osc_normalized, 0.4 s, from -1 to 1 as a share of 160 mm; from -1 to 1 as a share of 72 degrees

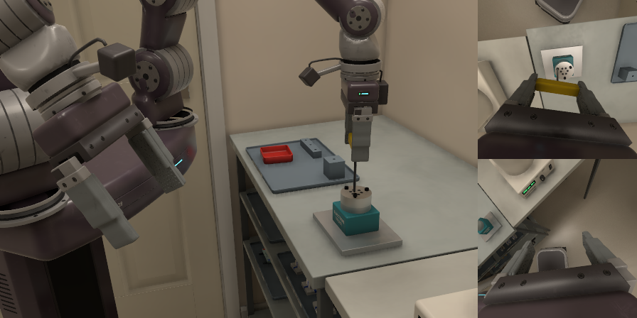R 322 -245 280, 47 11 -87, 8 -99 -8, 94. L 449 199 192, -1 0 -100, -34 94 0, 75. Base. Camera 601 -594 503, -41 83 -38, 91 41 -7

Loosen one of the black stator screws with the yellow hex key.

[0.000, 0.000, 0.000, 0.000, 0.000, 0.000, -1.00, -0.007, 0.008, 0.001, -0.006, -0.004, -0.709, -0.38, 0.000, 0.000, 0.000]
